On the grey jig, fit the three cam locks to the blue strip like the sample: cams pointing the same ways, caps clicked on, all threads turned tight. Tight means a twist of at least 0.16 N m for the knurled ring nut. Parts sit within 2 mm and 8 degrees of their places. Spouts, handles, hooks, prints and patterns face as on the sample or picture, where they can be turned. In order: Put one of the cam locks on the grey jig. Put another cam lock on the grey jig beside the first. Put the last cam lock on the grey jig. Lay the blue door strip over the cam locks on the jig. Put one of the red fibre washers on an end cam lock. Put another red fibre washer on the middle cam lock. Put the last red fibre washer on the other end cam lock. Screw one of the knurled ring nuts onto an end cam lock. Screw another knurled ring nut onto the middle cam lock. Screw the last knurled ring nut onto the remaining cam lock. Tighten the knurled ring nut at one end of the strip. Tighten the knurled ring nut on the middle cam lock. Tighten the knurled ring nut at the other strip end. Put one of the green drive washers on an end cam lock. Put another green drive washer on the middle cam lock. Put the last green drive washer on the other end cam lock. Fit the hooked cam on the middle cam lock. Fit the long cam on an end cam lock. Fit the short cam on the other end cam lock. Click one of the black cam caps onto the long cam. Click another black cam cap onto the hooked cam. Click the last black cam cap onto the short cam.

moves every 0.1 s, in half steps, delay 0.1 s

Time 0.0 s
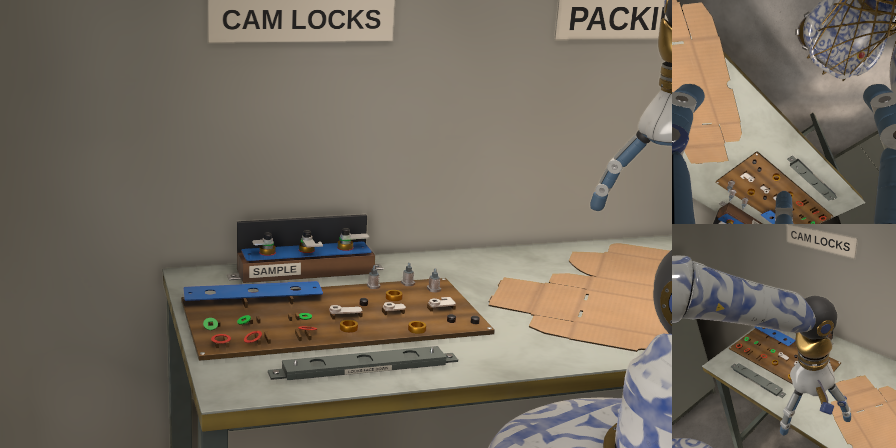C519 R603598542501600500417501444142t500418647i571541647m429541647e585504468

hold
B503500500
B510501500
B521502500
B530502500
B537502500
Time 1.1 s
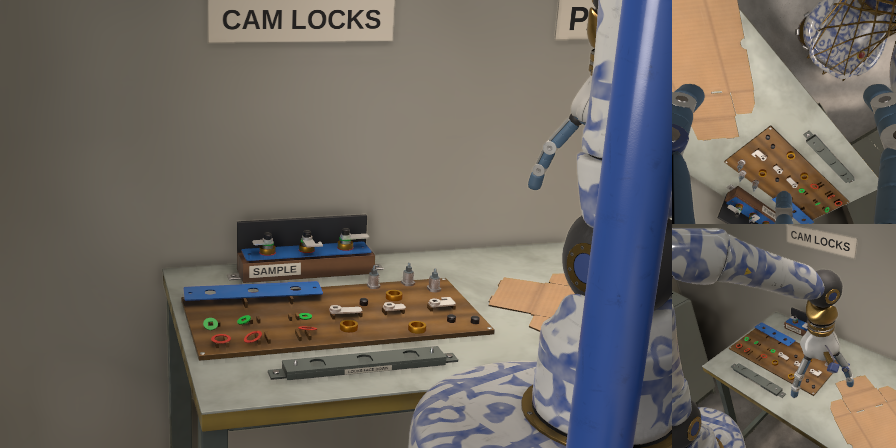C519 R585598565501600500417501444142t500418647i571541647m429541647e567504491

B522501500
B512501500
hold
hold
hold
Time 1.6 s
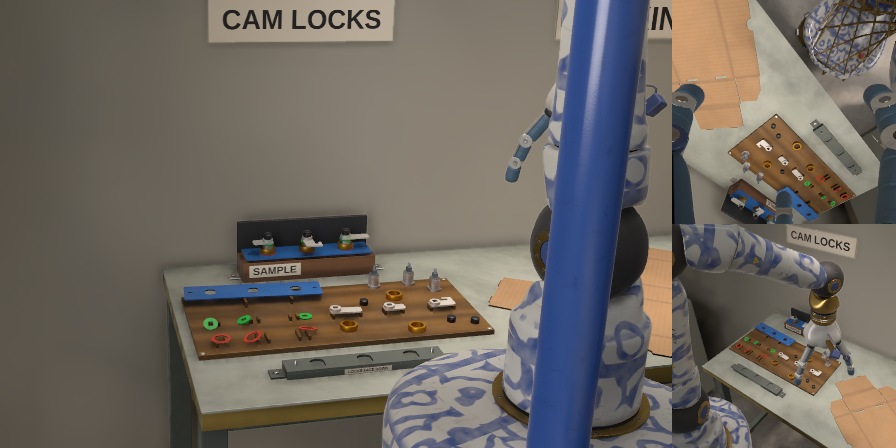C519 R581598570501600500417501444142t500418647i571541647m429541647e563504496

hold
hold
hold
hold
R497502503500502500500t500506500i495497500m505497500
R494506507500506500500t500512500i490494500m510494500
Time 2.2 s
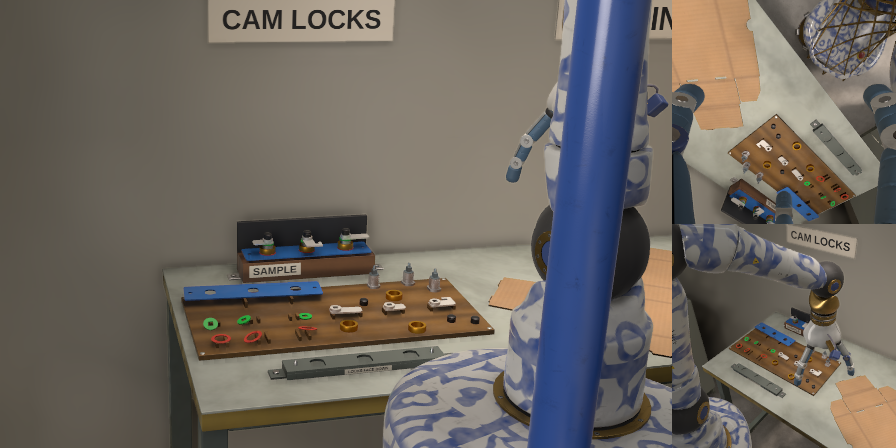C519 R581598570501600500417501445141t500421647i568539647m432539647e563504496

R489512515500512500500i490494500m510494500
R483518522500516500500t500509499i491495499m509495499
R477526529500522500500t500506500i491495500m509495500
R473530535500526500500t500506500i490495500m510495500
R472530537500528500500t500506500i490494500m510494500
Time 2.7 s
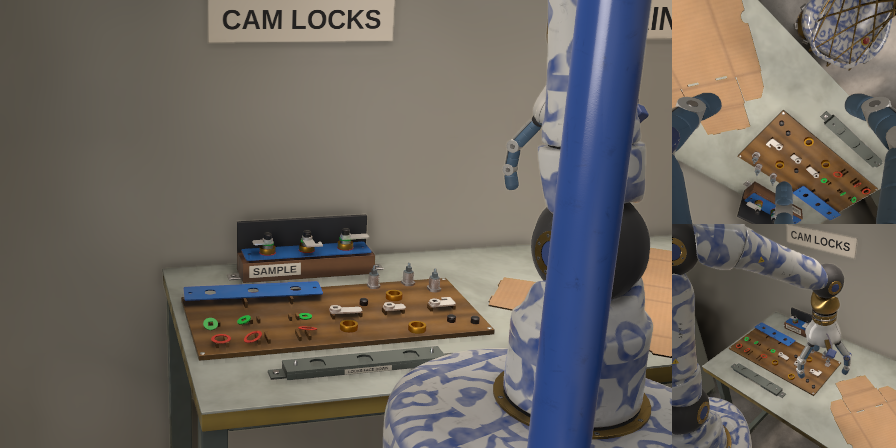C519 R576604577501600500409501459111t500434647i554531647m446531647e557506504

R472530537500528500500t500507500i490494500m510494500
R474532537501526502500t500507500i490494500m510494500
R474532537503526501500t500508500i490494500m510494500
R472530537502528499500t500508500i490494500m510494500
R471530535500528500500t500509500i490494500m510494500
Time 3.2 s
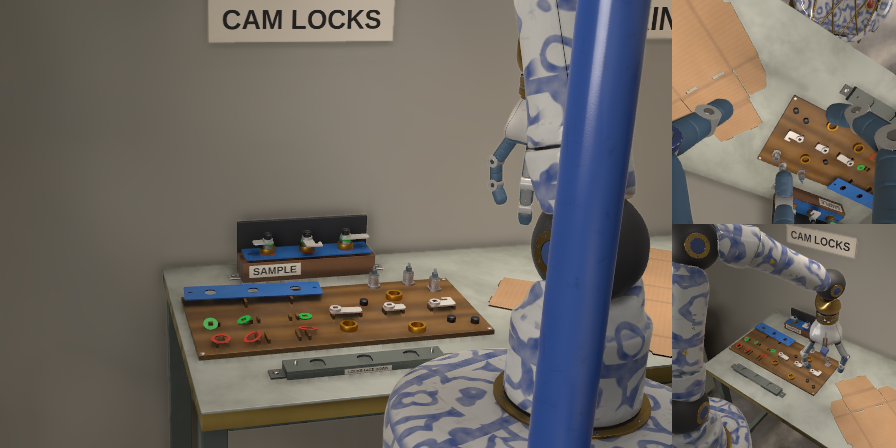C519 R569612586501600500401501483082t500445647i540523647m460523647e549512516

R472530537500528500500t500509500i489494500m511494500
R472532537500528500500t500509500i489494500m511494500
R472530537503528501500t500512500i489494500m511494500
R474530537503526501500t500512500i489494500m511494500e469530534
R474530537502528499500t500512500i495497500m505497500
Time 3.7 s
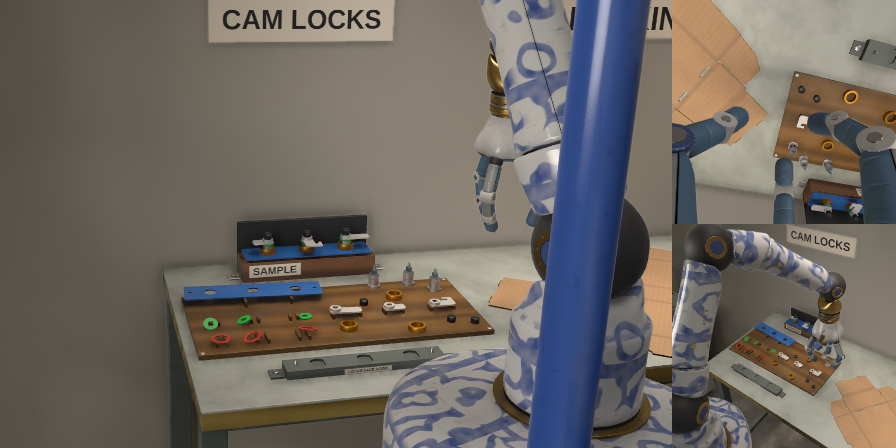C519 R562621596501600500400501508048t500461647i525514647m475514647e541519526

R472532537500528500500t500512500i495497500m505497500
R472530537501526502500t500512500
R472530537501526502500t500503499i493496498m507496498
R472530537502528499500t500512495i481489491m519489491
R472532537502528499500t500503500i500500499m500500499
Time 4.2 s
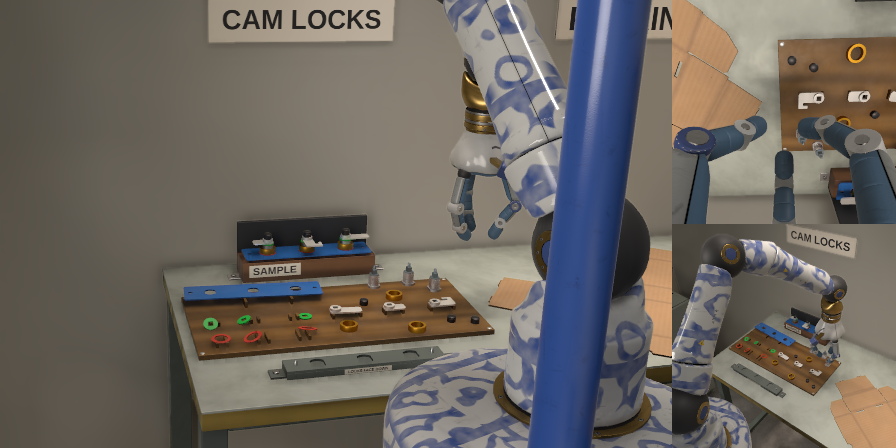C519 R553630607501600499407501536016t500478644i511507643m489507643e534529536

R474530537502528499500t500510497i492495496m508495496
R474530537500528500500t500498502i510506504m490506504
R474530537501526502500i507504503m493504503
R475528534503524501500
R478524531502522499500t500498501
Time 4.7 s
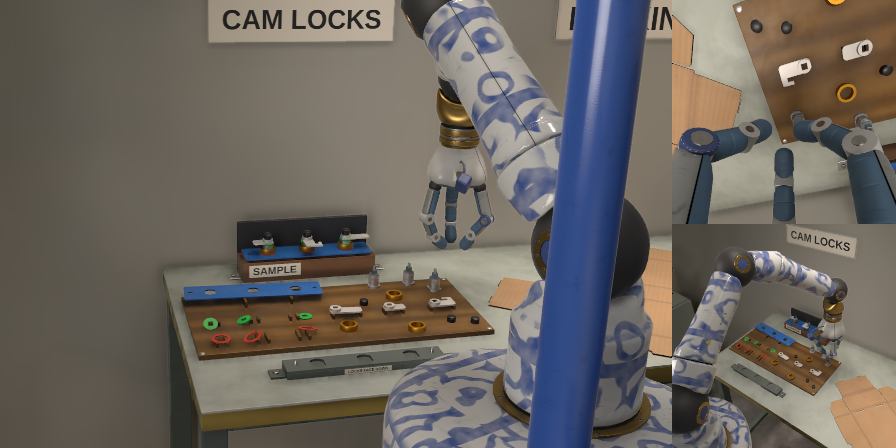C519 R547638616501600499417501555027t500478646i518511646m482511646e530540543

R480522525502520499500
R486520519501514502500
R492518512501508502500
R496512506
R499510503
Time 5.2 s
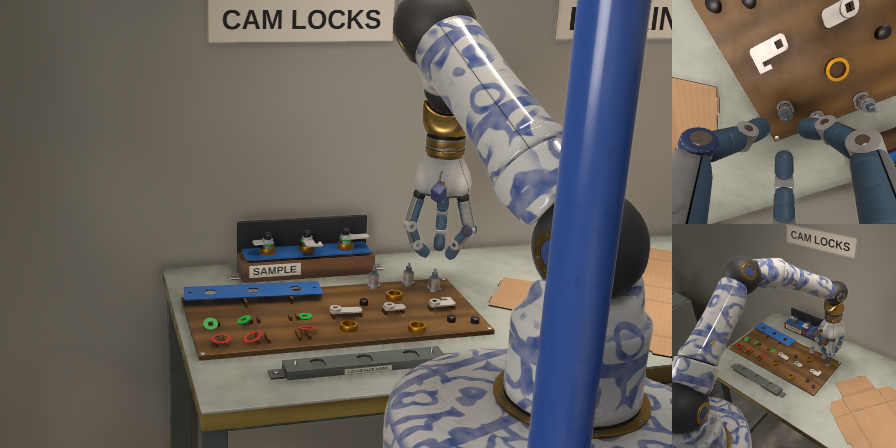C519 R544643620501600499423501564029t500477646i519511646m481511646e529546547

hold
hold
hold
R498512496500502500500e490508497
R497526493
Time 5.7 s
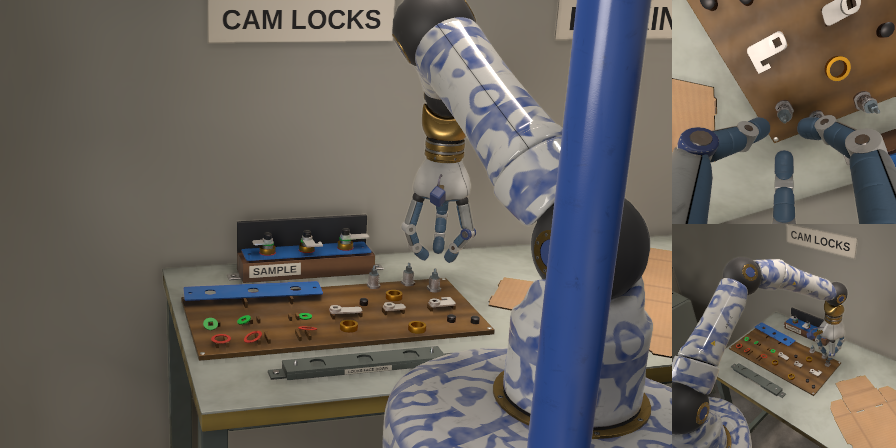C519 R544645620501600500424501564029t500477646i519511646m481511646e528547547

R498540494
R499548498
R499540498
R500526500
hold
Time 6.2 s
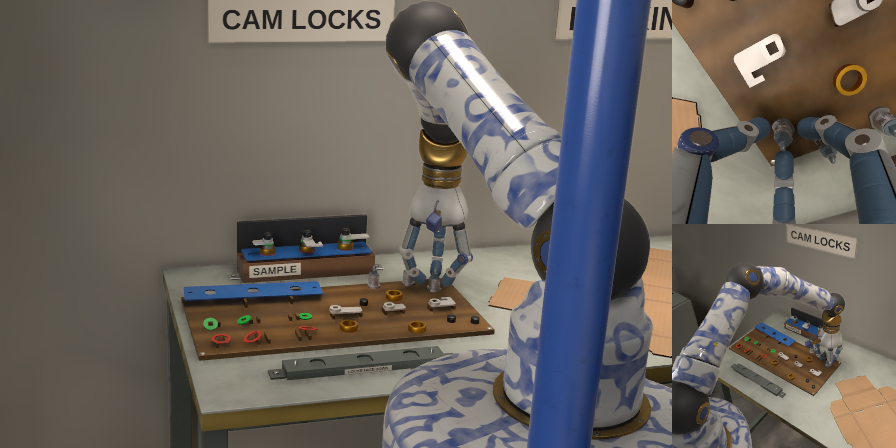C519 R543654619501600499424501565029t500477646i519511646m481511646e527551549

hold
R500500500
Rt500504500i496498500m504498500
hold
Rt500504500i496497500m504498500
Rt500504500i496497500m504497500
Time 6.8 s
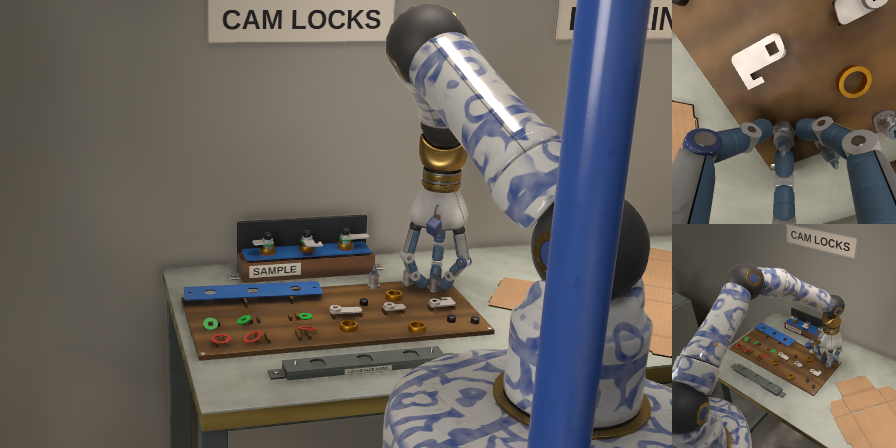C519 R543655619501600500424501565022t500481646i516510647m484510646e527551549

Rt500504500i496497500m504497500
Rt500504500i496498500m504497500
Rt500504500i496498500m504497500
Rt500499500i498499500m501500500
Rt500504498i494496497m507496497
Rt500509495i488493492m513493492
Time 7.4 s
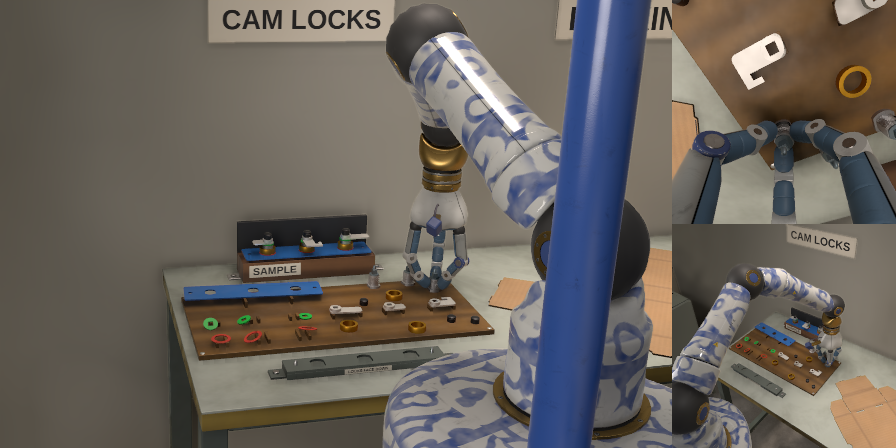C519 R543655619501600500424501565014t500484647i512507647m487507647e528551549

Rt500514493i484491489m517490489
Rt500513494i484492490
Rt500512494m515491491
Ri485492491
hold
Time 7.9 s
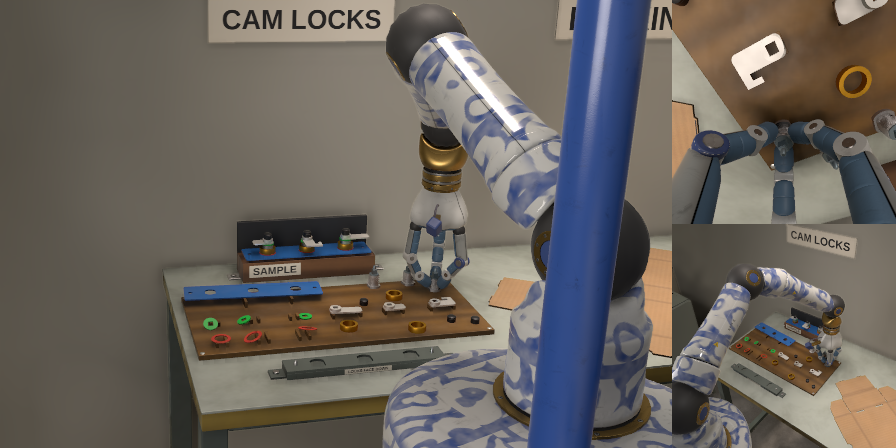C519 R543655619501600500424501565011t500486646i511506646m489506646e527551549

hold
R501484497
R497472488
R492472458498502501500
R483482427497504503500
R480490409495504504500e481448449
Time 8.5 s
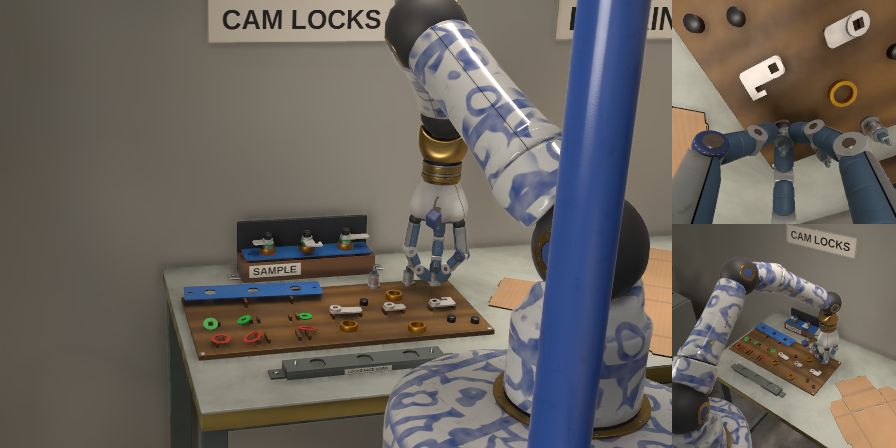C519 R541650611499600499425500566011t500486646i511506646m489506646e526543543

R480496402493504505500e481452449
R479498401493502505500
R479498401493502505500
R479498401493504505500
R479498401493504503500
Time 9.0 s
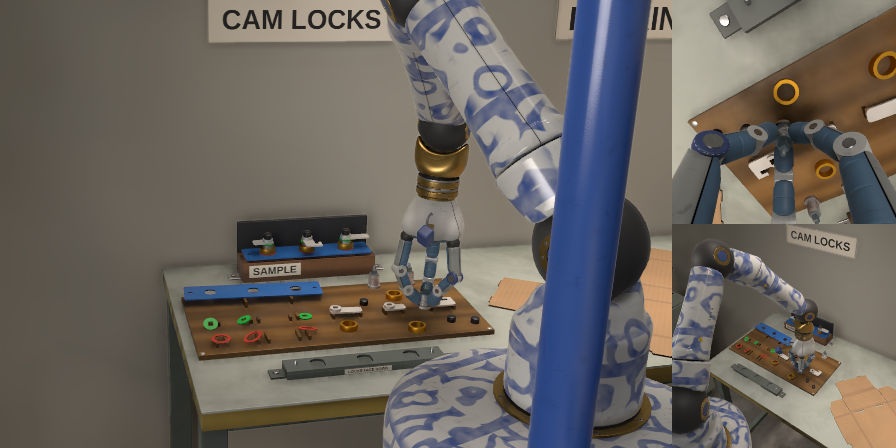C519 R536649585495600496427499568011t500486646i511506646m489506646e524530530

R479498401493504503500
R480498404493504505500e504466451
R483498416
R486500434494502502500
R492506460
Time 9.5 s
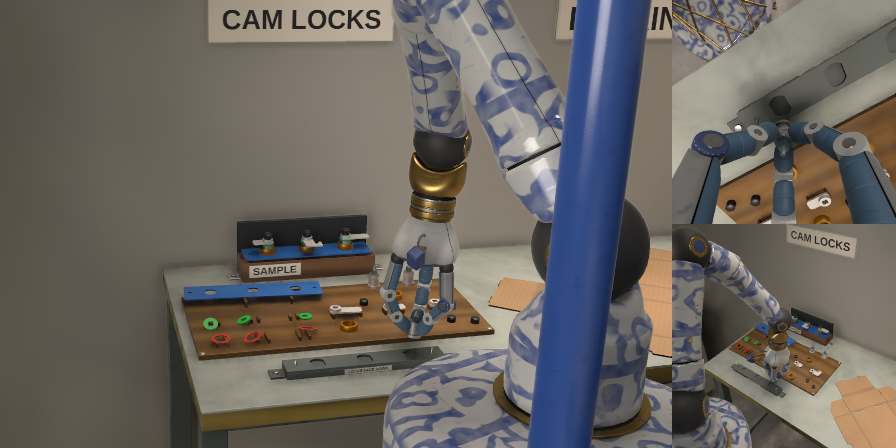C519 R530649561491599492429500571011t500486646i511506646m489506646e525521518

R497512482
R498510494
hold
hold
hold
R502508504501500502500
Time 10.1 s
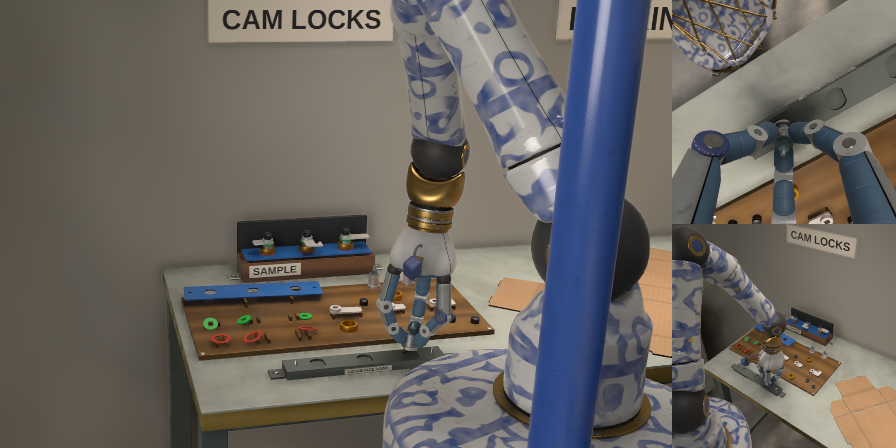C519 R530650560491599491429500571011t500486646i511506646m489506646e525522518

R503516503
R503514503
R501508502
R503504503
R506502504502500499500
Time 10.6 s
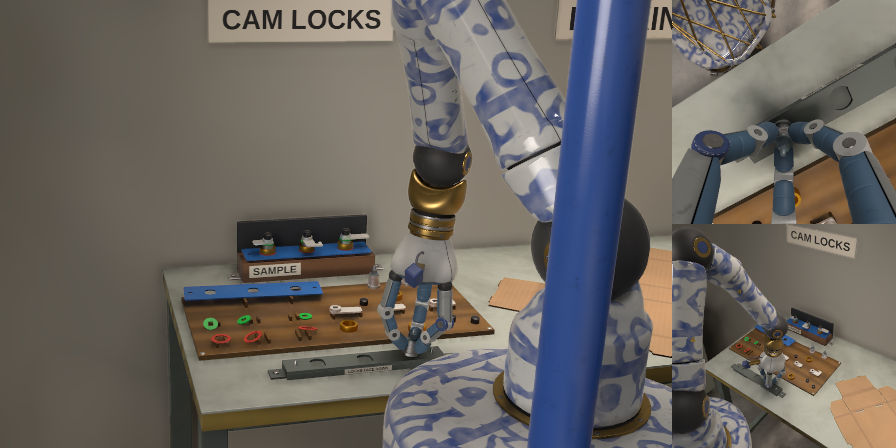C519 R531653561491599491429500571011t500486646i511506646m489506646e525523521

R503500503508500493500
R497500499512500487500
R497500497512500487500t500508496i490495495m510493494
R497500497511500489500
R497502497508500493500
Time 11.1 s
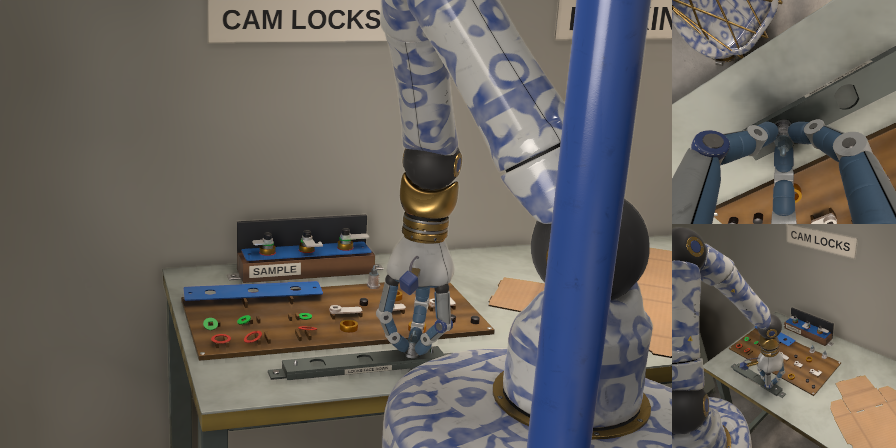C519 R531654561499600499429500571011t500485646i512506646m488506646e521523515

hold
R499502498
hold
R500502500
hold
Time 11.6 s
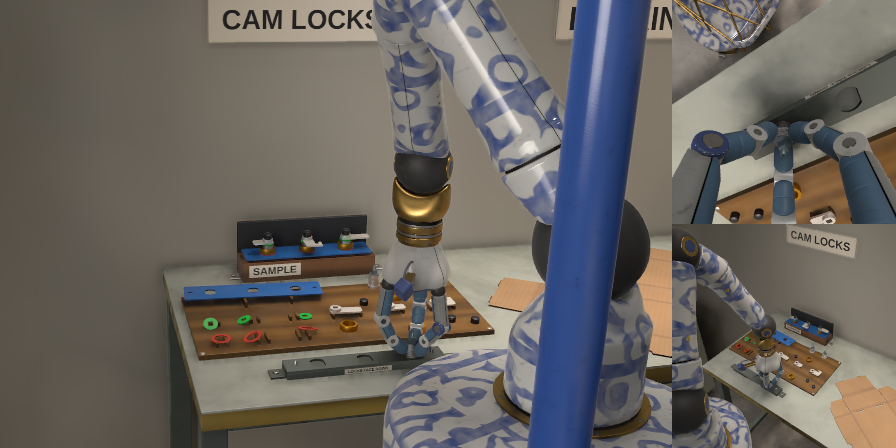C519 R530654561501600501429500571011t500485646i512506646m488506646e520523515

R500500500
hold
Rt500507497i492495496m508494495
Rt500502499i497498499m503498499
Rt500499500i501500500m499500500
Rt500499500i501501500m499501500
Rt500498500i502501500m498501500
Rt500498500i502501500
hold
Ri502501500m498501500
R500496500t500498500i503502500m497502500
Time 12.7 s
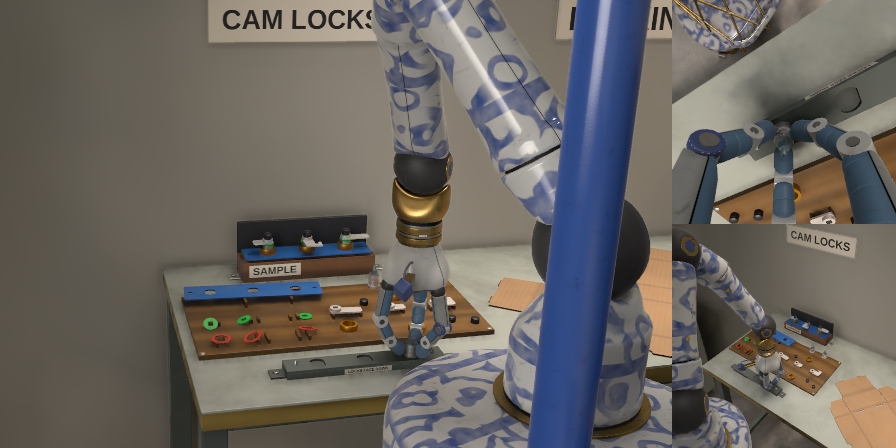C519 R530654561501600501429500571018t500482646i515508647m486508647e520523515

R500482500t500496500i505503500m495503500
R500464506i504503500
R502450532500498500500m497502500e503490481
R503446561500496500500
R504464589500494500500
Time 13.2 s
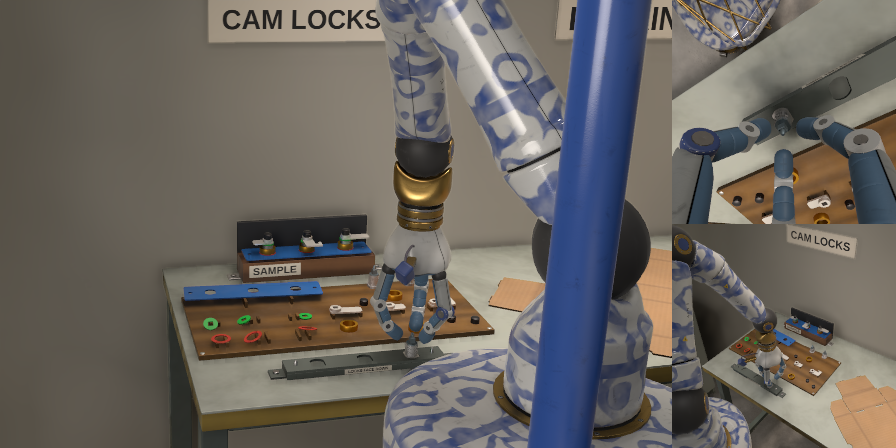C519 R530646565501600501428500570028t500478646i519511646m481511647e522521511

R506486605500494500500
R506498610500494500500
R506498610500494500500
R506498610500494500500e496554569
R505498613503494501500e502556568
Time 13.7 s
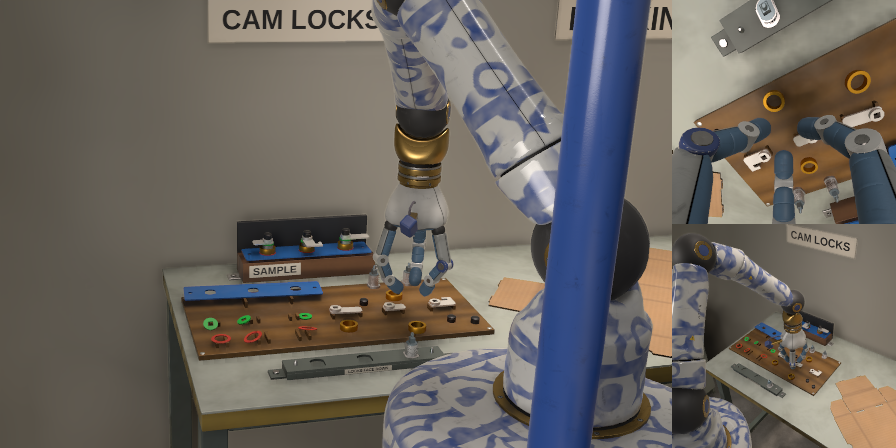C519 R532643595501600499424501565029t500478646i519511647m480511647e520533529

R505498613503492501500e511558569
R505498608503492501500e519560568
R505498597501494502500e523558562
R503500583503496501500
R502506553
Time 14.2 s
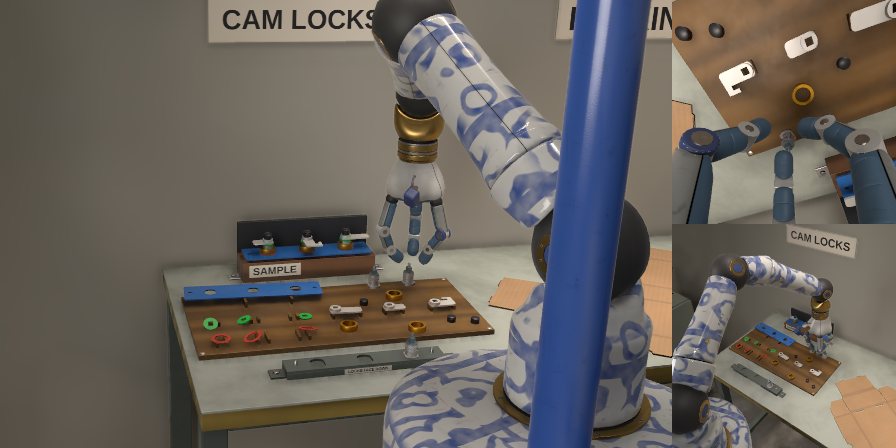C519 R534643619501600499421502561029t500478646i519511647m480511647e525548546

R500512526503498503500
R499510509
hold
hold
hold
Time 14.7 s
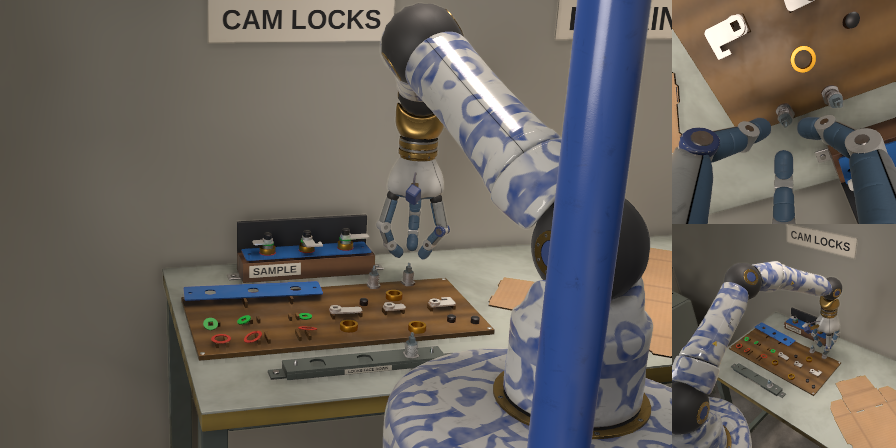C519 R534645625500600500420500560029t500478646i519511647m480511647e526551548

R497510499499498498500
R496524500499496498500
R497540499
R500546500
R500536500
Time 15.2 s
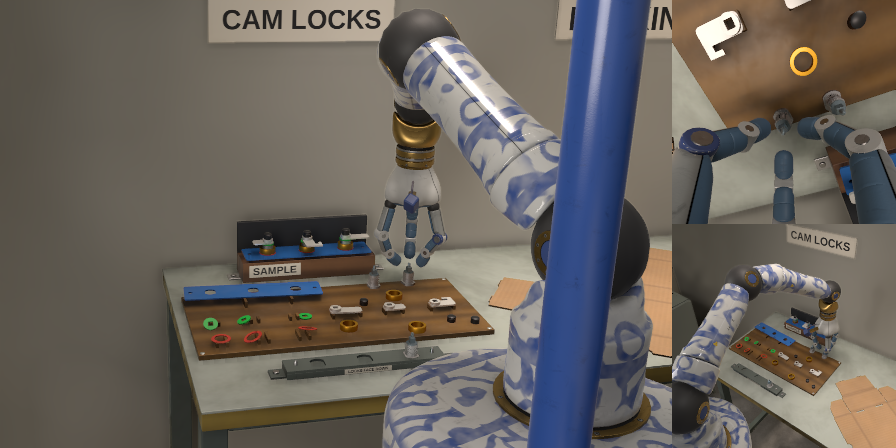C519 R533652624501600500419501558029t500478646i519511647m480511647e525555550

R500522500
R500510500
hold
hold
Rt500502500i498499500m503499500
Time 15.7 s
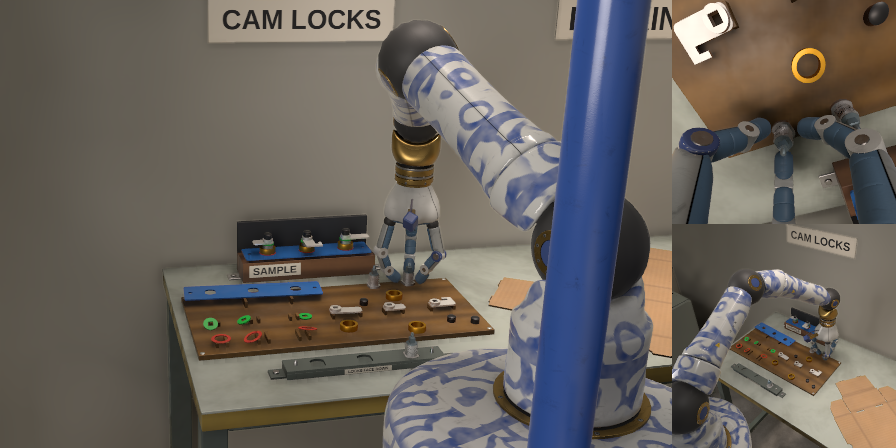C519 R533655625501600500419501558029t500478646i519511647m480511647e525556551

Rt500504500i496498500m505498500
hold
Rt500504500i496498500m505497500
Rt500504500i496497500m505497500
Rt500504500i496497500m505497500
Rt500504501i496497500m505497500
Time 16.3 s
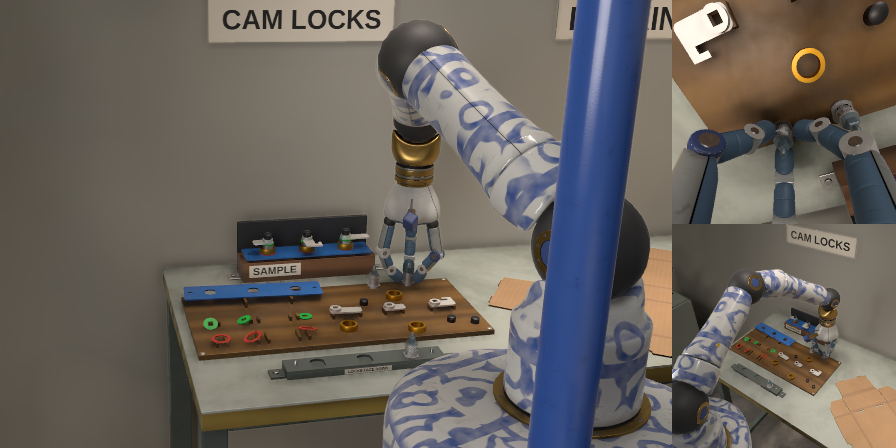C519 R533655625501600500419501558016t500484646i514508647m487508647e525556551

Rt500499500i498499500m501499499
Rt500504498i494497497m507496496
Rt500509495i488493493m513492492
Rt500513493i483491489m517490489
hold
